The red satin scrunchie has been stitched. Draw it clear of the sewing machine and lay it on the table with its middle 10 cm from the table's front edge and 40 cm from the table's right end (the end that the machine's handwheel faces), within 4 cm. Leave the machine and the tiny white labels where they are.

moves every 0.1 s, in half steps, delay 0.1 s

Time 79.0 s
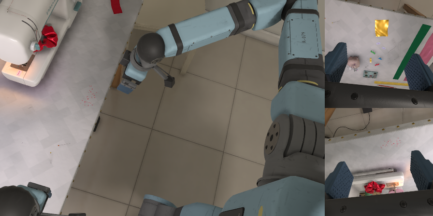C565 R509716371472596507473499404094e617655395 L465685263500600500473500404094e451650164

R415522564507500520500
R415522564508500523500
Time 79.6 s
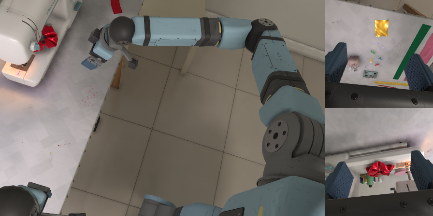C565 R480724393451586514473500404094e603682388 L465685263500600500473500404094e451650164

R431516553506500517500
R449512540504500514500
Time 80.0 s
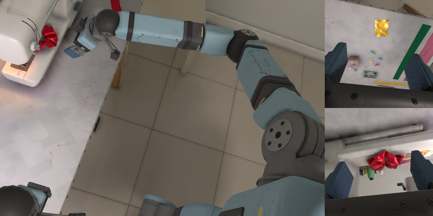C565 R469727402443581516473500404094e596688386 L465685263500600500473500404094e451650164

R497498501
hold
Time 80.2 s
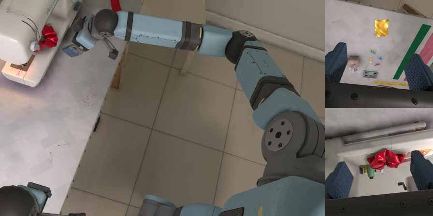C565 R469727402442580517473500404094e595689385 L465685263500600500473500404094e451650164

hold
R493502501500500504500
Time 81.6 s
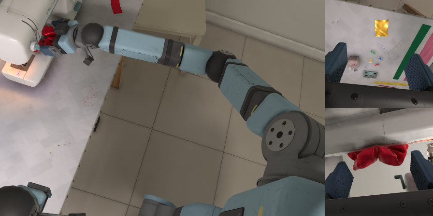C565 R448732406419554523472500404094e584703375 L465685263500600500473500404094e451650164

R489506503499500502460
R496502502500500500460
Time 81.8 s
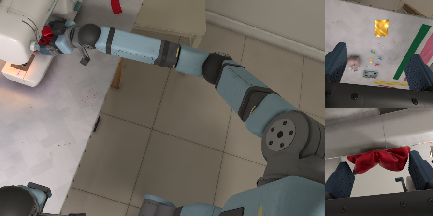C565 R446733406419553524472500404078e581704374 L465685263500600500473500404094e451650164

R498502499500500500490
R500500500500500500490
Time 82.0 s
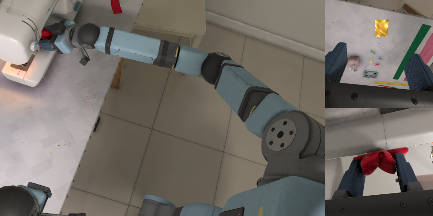C565 R445733406419553524472500404049e581704374 L465685263500600500473500404094e451650164

R500500500500500500490
R500500500500500500490
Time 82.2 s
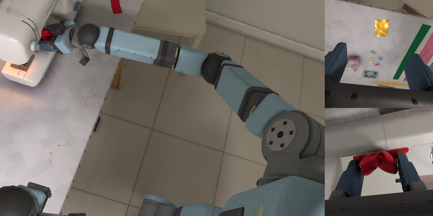C565 R445733406418553524472500404047e580704374 L465685263500600500473500404094e451650164

R500500500500500500490
R500500500500500500490
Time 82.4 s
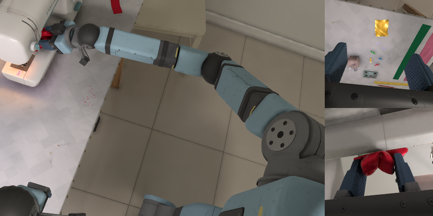C565 R445733406418553524472500404044e580704374 L465685263500600500473500404094e451650164

R500500500500500500490
R500500500500500500490
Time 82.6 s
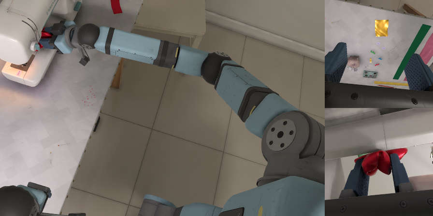C565 R445733406418553524472500404034e580704374 L465685263500600500473500404094e451650164

R500500500500500500490
R508494498500500500490
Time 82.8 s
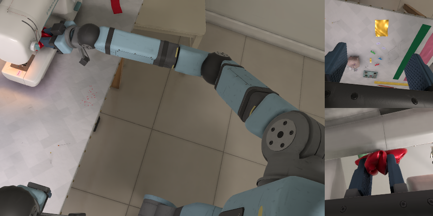C565 R445733406418553524472500404024e580704374 L465685263500600500473500404094e451650164

R522484494500500500490
R530480492500500500491
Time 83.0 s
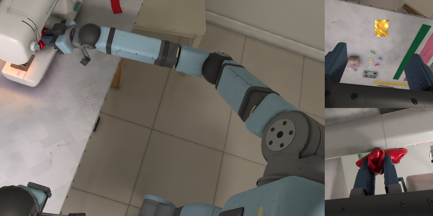C565 R446732406418553524472499404014e581704374 L465685263500600500473500404094e451650164

R530484492500500500493
R519488495
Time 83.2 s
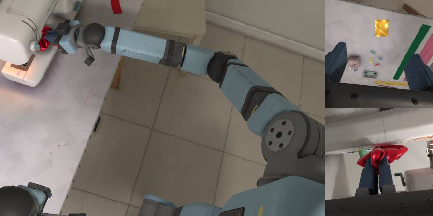C565 R450730405418553524472500404005e585703375 L465685263500600500473500404094e451650164

R505496499500500500495
R500502500
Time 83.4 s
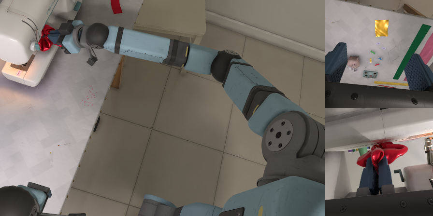C565 R452729404418553524472500404003e588703376 L465685263500600500473500404094e451650164

hold
hold
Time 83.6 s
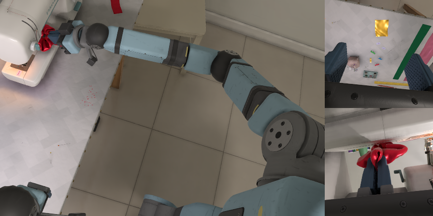C565 R452729404418553524472500404003e588703376 L465685263500600500473500404094e451650164

R504500498
R521502491499500495500
R543506485497500489500
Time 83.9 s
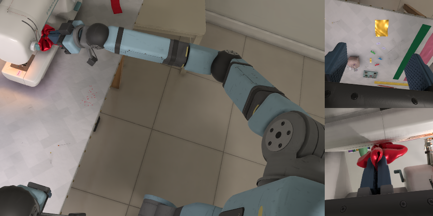C565 R453729404419553524472500404003e590702376 L465685263500600500473500404094e451650164

R564508477496498484500
R580510469495498481500
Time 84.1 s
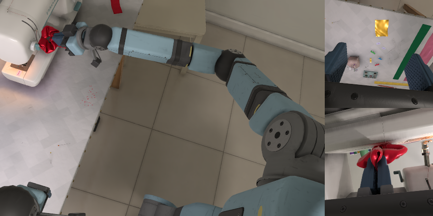C565 R459730402422558523472500404003e596700378 L465685263500600500473500404094e451650164

R583518467494500478500
R580530469495500481500
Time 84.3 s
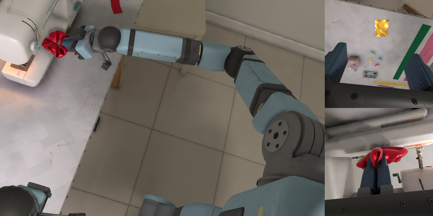C565 R468731398426564521472500404003e603697380 L465685263500600500473500404094e451651164

R560550479496498486500
R542566487
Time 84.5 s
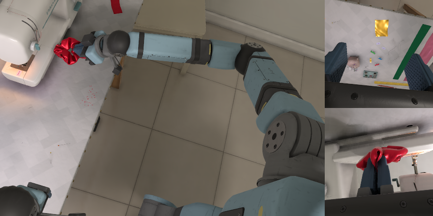C565 R476735395431569520472500404003e608695380 L465685263500600500473500404094e451651164

R527564493
R519552495
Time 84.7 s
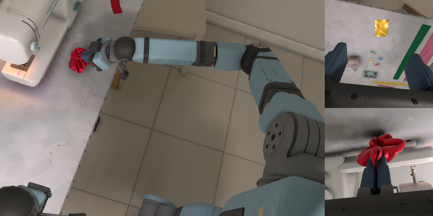C565 R480743394432571519473500404003e611697379 L465685263500600500473500404094e451651164

R514540496
R511532497
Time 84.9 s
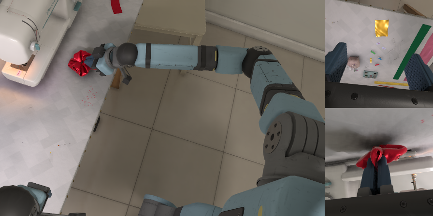C565 R482748393432570519473500404003e612698377 L465685263500600500473500404094e451650164

R505518499
hold
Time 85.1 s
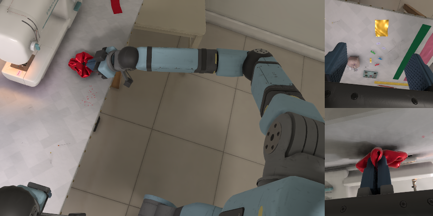C565 R483751393432570519473500404003e612699377 L465685263500600500473500404094e451650164

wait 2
R500500500500500500540
R500500500500500500540
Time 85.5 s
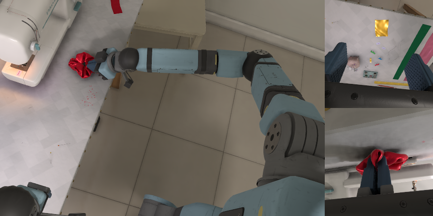C565 R483751393432570519473500404003e612699376 L465685263500600500473500404094e451650164

R500500500500500500540
R500500500500500500538
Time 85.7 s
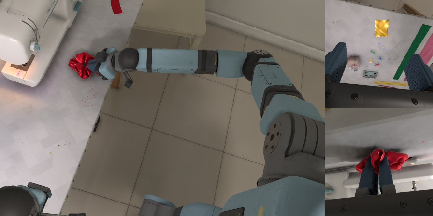C565 R483751393432570519473500404028e612699377 L465685263500600500473500404094e451650164

hold
hold
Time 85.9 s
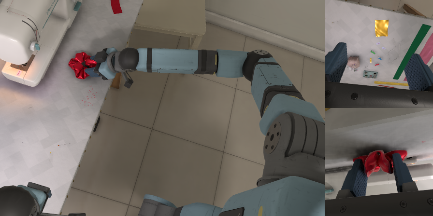C565 R483751393432570519473500404044e612699377 L465685263500600500473500404094e451650164

hold
hold
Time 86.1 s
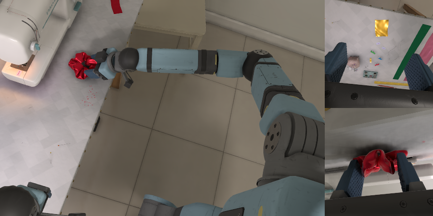C565 R483751393432570519473500404055e612699377 L465685263500600500473500404094e451650164

R508494498499500497539
R523484492498500492500
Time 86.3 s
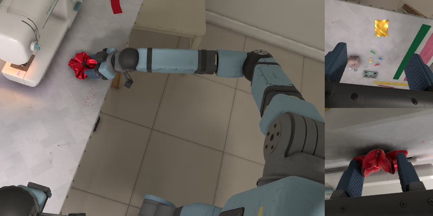C565 R484751393432571519473500404076e613698377 L465685263500600500473500404094e451650164

R539470488496500486500
R555460485496500484500
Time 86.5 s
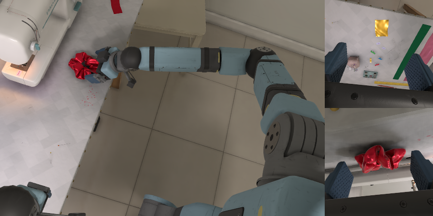C565 R487749392435574518473500404094e614697378 L465685263500600500473500404094e451650164

R565454482495502481500e538420538
R569452480494500478500
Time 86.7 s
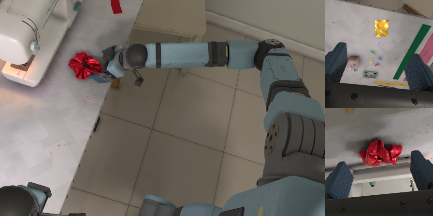C565 R495743389441579517472500404094e620686383 L465685263500600500473500404094e451651164

R565452482493500480500
R563454483495500481500
